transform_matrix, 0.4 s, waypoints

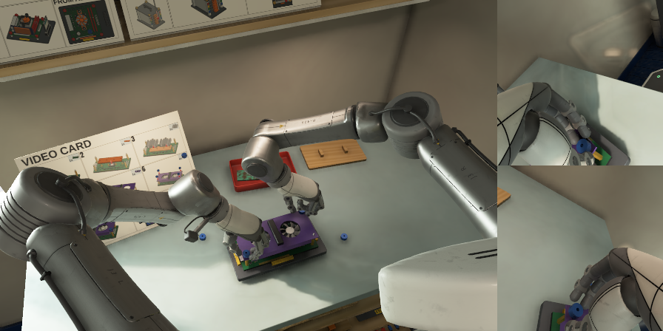R 606 -84 904, 0 0 -100, -37 -93 0, 23, tips 15 31 134, 26 70 135, 7 70 135, -10 44 66. L 526 98 904, -1 1 -100, 38 93 1, 18, tips 16 -34 133, 26 -67 134, 6 -69 134, -11 -45 61. Base. Camera 33 224 1734, 67 -19 -72, -31 -95 -3
right matrix: 0.928 -0.373 -0.001 0.606 -0.373 -0.928 0.003 -0.084 -0.002 -0.002 -1.000 0.904; gripper: 0.023; thumb: 0.015 0.031 0.134; index: 0.026 0.070 0.135; middle: 0.007 0.070 0.135; ring: -0.010 0.044 0.066
left matrix: -0.926 0.378 -0.005 0.526 0.378 0.926 0.009 0.098 0.009 0.007 -1.000 0.904; gripper: 0.018; thumb: 0.016 -0.034 0.133; index: 0.026 -0.067 0.134; middle: 0.006 -0.069 0.134; ring: -0.011 -0.045 0.061
base: 0.000 0.000 0.000

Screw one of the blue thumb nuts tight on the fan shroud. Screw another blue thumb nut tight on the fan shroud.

right matrix: 0.835 0.550 -0.006 0.603 0.550 -0.835 0.001 -0.085 -0.004 -0.004 -1.000 0.905; gripper: 0.024; thumb: 0.015 0.030 0.134; index: 0.025 0.070 0.136; ring: -0.010 0.043 0.071
left matrix: -0.835 -0.551 0.000 0.525 -0.551 0.835 0.000 0.096 0.000 -0.001 -1.000 0.906; gripper: 0.023; thumb: 0.016 -0.031 0.134; index: 0.026 -0.069 0.135; middle: 0.007 -0.070 0.135; ring: -0.011 -0.043 0.070
